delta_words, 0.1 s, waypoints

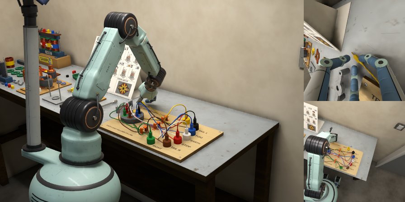R -79 750 1848, -29 70 65, 29 71 -64, 25, tips 0 -20 146, 18 10 146, -18 11 147. Base. Camera 782, -2 38 92, 100 5 0

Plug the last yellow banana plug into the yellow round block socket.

R left 1 down 1 away 3 tipaway 0 open 1t500500500i501500500m499501500 B500500500
